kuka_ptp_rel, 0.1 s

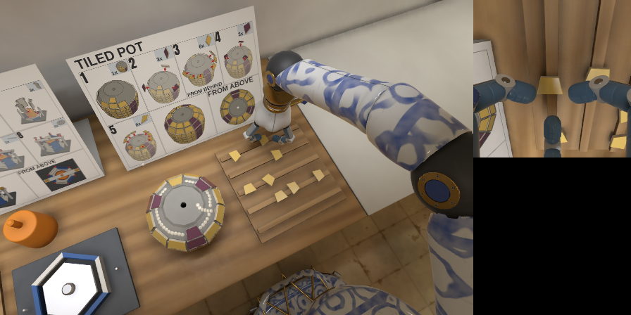R joints 10 49 14 73 -13 59 -145, 631 -23 51, 0 -1 -100, -87 49 -1, 34, tips 0 -25 133, 22 13 133, -21 13 133. Torso joints 484. Base. Camera 357 241 713, 34 -22 -91, -44 -90 5

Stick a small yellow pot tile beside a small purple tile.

PTP_REL {A1 0.00, A2 0.31, A3 -0.04, A4 0.05, A5 -0.07, A6 -0.35, A7 0.02}
GRIP(34.7)
